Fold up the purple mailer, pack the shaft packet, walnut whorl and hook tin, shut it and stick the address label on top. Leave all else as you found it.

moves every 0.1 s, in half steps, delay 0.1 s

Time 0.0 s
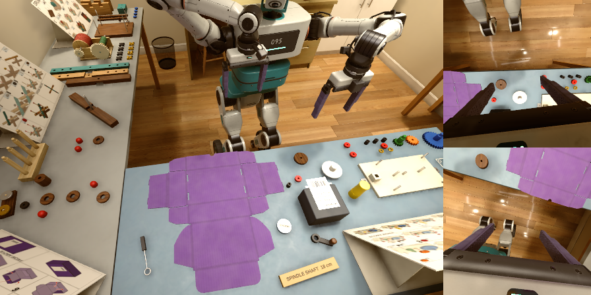C554 R519642417500600500404500473128e449566444 L601649396500600500596500527128e650595452

hold
R500506500 L500506500
R500520500e500518500 L500520500e500518500
R500534500e500536500 L500536500e500536500
R500540500e500542500 L500540500e500542500
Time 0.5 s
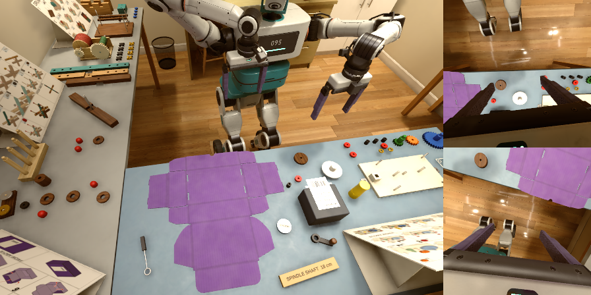C554 R518645417500600500404500473128e449567444 L601652396500600500596500527128e650597452

R500536500e499540502 L500536500e500538500
R500526500e499530502 L500524500e500528500
hold
L500500500
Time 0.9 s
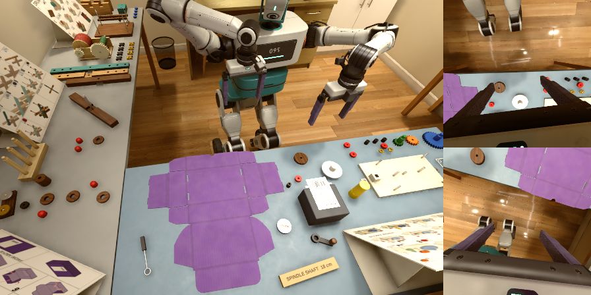C554 R519652417500600500404500473128e449576444 L601659396500600500596500527128e650605452

hold
hold
hold
B500500499
B500500495
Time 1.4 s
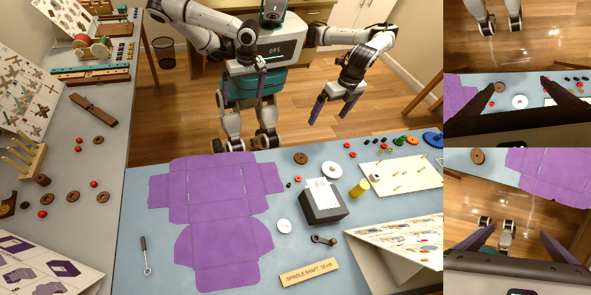C554 R519652417500600500404500473128e449576444 L601659396500600500596500527128e650605452

B500500488
B501500481
B501500474
L498500499 B501500468
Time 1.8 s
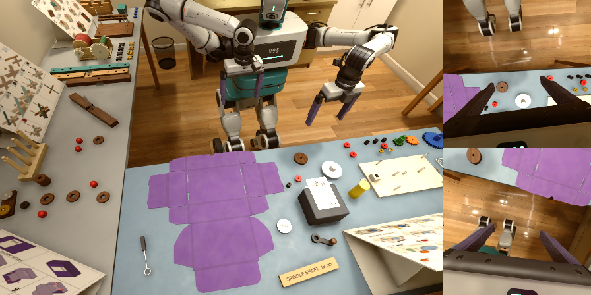C554 R516652418500600500403500477128e447576447 L598659394500600500597500524128e648605448

R497500501 B501500462
B501500455
B501500449
B501500444
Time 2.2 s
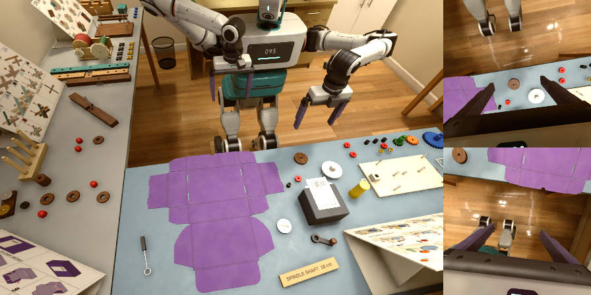C554 R505652421500600500401500488128e441576459 L584659388500600500599500512128e640605436

B501500440
L498500499 B501500435
B502500431
B502500427
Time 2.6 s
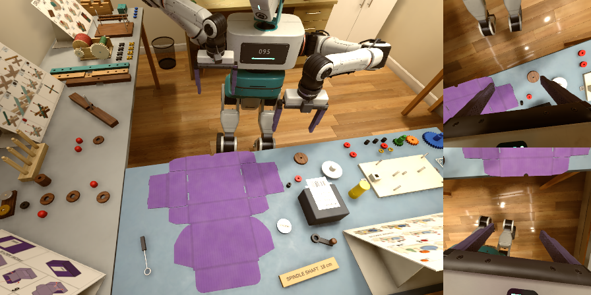C554 R490652430500600500400500507128e434576479 L562659383500600500600500494128e626605419

B502500425
B502500422
B502499420
R499500502 B502499419
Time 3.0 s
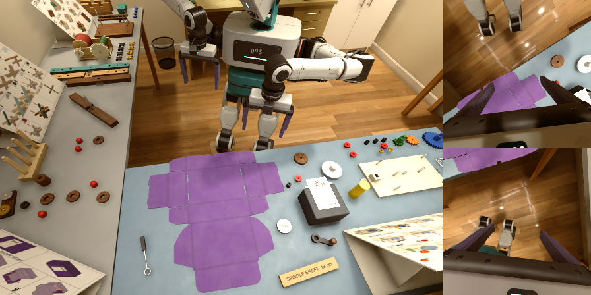C554 R474652444500600500405500530128e430576505 L532659381500600500596500471128e603605402

B502500419
B501500418
L500500500 B501500418
B502500420
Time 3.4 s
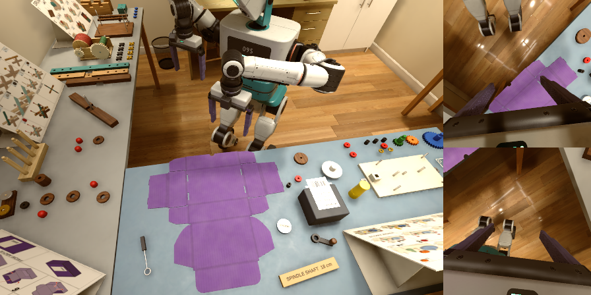C554 R461652463500600500415500553128e434576533 L501659388500600500585500448128e575605390

B502500422
B502500424
B502500427
B502500430
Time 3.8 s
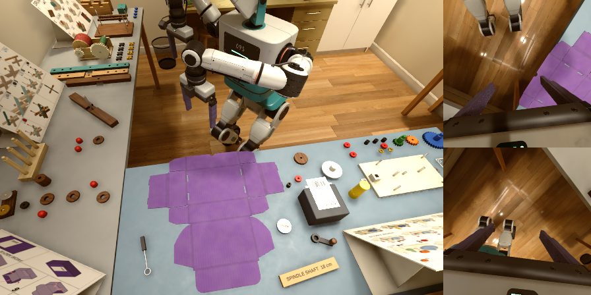C554 R453652484500600500431500572128e444576559 L474659401500600500570500428128e546605385

R501500498 B501500434
B501500438
B501500443
L501500498 B502500448
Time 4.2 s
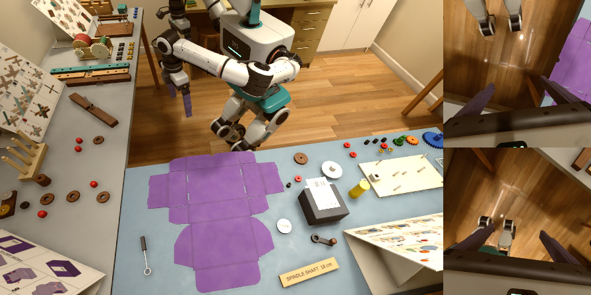C554 R451652503500600500447500585128e457576578 L454659418500600500553500415128e521605387

B502500454
B501500460
B500500466
B500500473
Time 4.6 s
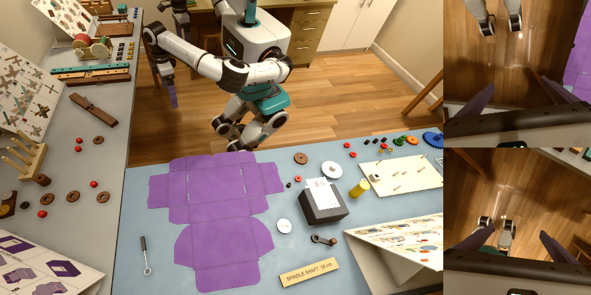C554 R451652516500600500460500592128e468576589 L442659431500600500541500409128e504605391

L501500498 B501500480
R499500497 B501500486
B500500493
B503500498
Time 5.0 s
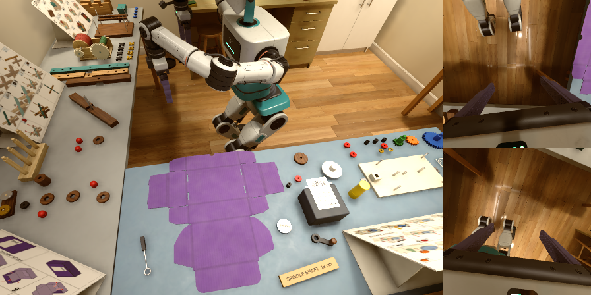C554 R452652522500600500466500594128e474576594 L437659438500600500534500406128e497605394

B512500501
L498502499 B525500501
B537500500
B547500499
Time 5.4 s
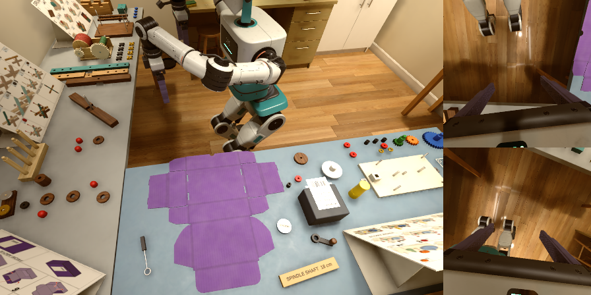C554 R447652520500600500466500594128e469576592 L432658436500600500534500406128e491605392

B554500500
B559500500
B562500500
B562500500
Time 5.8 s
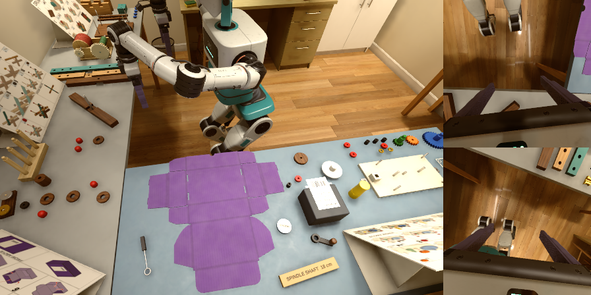C554 R425652513500600500467500594128e447576584 L410659428500600500534500406128e469605384

B560500500
B555500500
B548500500
B539500500
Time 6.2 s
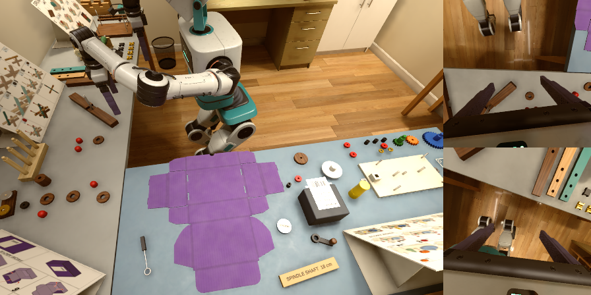C554 R400652503500600500467500594128e422576575 L385659419500600500534500406128e444605375

B528500500
B517500500
B506500501
B500500505
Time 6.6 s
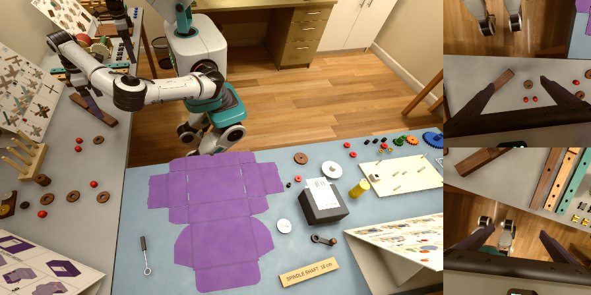C554 R387652499500600500467500594128e409576570 L372659415500600500534500406128e431605371

B499500512
B501500520
B503500527
L501500498 B504500534
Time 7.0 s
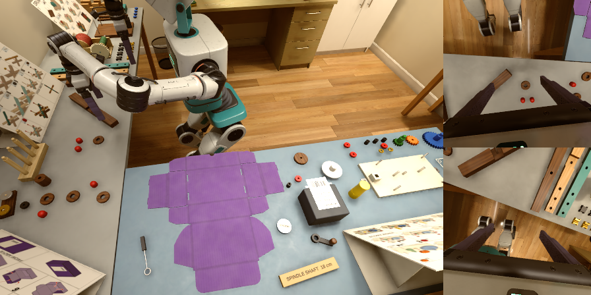C554 R387652496500600500463500593128e406576568 L374659411500600500537500407128e435605369

L501500498 B504500541
R499500497 L501500498 B504500547
B504500553
B504500558
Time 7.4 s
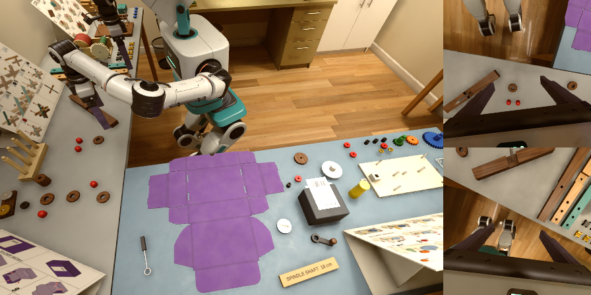C554 R383652483500600500452500588128e394576557 L382659398500600500549500413128e448605364

B505500563
L501500498 B505500568
B505501572
B506501575
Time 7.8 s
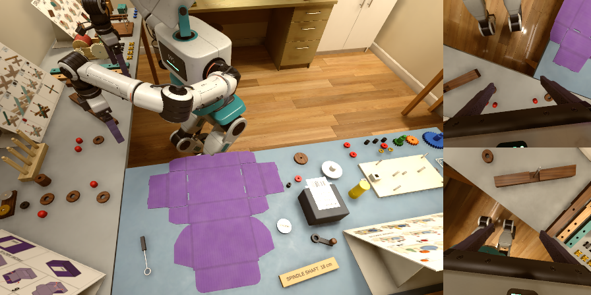C554 R382652464500600500436500577128e379576539 L398659380500600500565500424128e469605359

B506500578
B506500580
B506500581
B506501581
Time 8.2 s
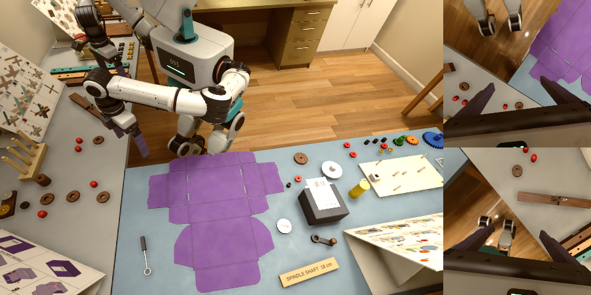C554 R386652440500600500419500559128e365576512 L422659362500600500581500441128e496605359

B506501581
B506500580
B506500579
R500500500 B506500576
